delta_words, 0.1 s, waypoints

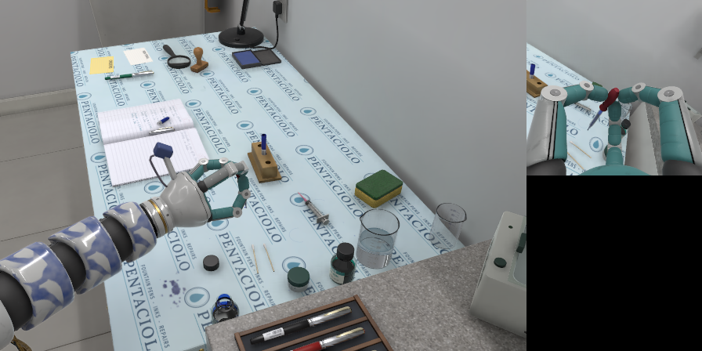R -29 497 645, 80 -7 60, 60 3 -80, 13, tips 0 -18 132, 12 7 131, -10 7 132. Camera 723, 0 62 79, 100 0 0

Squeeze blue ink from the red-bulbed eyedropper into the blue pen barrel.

R right 10 up 8 away 77 tipaway 1 ccw 6 tipright 1 close 1t500501499i500499500m500499500
